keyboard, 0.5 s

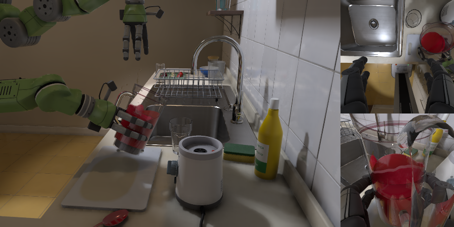R -94 296 743, 79 50 37, 46 -7 -89, 89, tips 18 -52 147, 18 53 148, -18 52 148, -18 -50 148. L -110 105 912, 0 100 0, -9 0 -100, 126, tips 18 74 147, 18 -74 147, -18 -74 147, -18 74 147. Camera 419, 0 33 95, 100 0 0

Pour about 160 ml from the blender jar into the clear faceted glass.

R> d6 f1 w4 k3 j4 x15
